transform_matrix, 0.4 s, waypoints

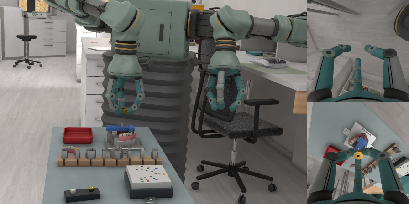R 541 38 104, 0 0 -100, 90 44 0, 19, tips 0 -17 146, 16 9 147, -15 9 147. L 467 301 124, 33 6 -94, -57 -78 -25, 38, tips 0 28 147, 23 -13 147, -23 -13 147. Base. Camera 1608 321 381, -96 -18 -22, -20 98 6
right matrix: -0.441 0.897 0.000 0.541 0.897 0.441 -0.003 0.038 -0.003 -0.001 -1.000 0.104; gripper: 0.019; thumb: 0.000 -0.017 0.146; index: 0.016 0.009 0.147; middle: -0.015 0.009 0.147
left matrix: 0.754 -0.571 0.326 0.467 -0.620 -0.782 0.064 0.301 0.219 -0.250 -0.943 0.124; gripper: 0.038; thumb: 0.000 0.028 0.147; index: 0.023 -0.013 0.147; middle: -0.023 -0.013 0.147
base: 0.000 0.000 0.000

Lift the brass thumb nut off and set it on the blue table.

right matrix: 0.031 1.000 -0.002 0.503 1.000 -0.031 -0.005 0.016 -0.005 -0.001 -1.000 0.108; gripper: 0.004; thumb: 0.000 -0.008 0.142; index: 0.002 0.002 0.139; middle: -0.002 0.003 0.141
left matrix: 0.754 -0.570 0.327 0.467 -0.620 -0.782 0.064 0.301 0.219 -0.251 -0.943 0.124; gripper: 0.039; thumb: 0.000 0.027 0.147; index: 0.024 -0.013 0.146; middle: -0.024 -0.013 0.146
